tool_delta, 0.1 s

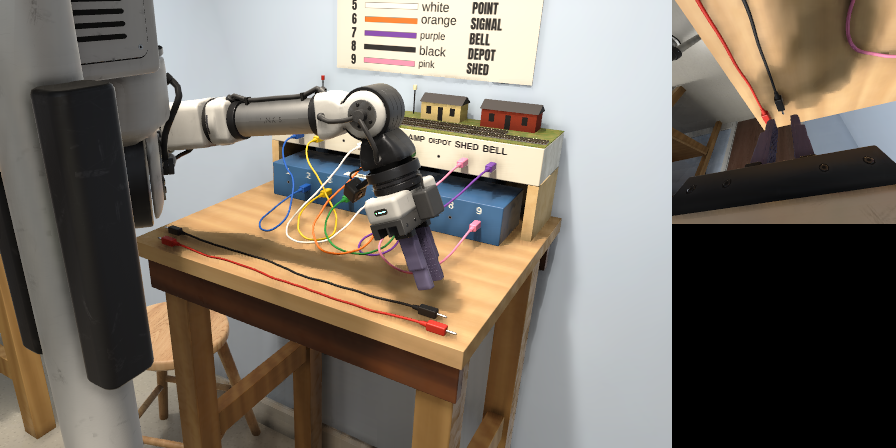R 124 350 669, 34 91 -23, 56 0 83, 20. Base. Camera 407, 0 38 92, 100 -1 0

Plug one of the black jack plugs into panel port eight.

R507498517500500500500
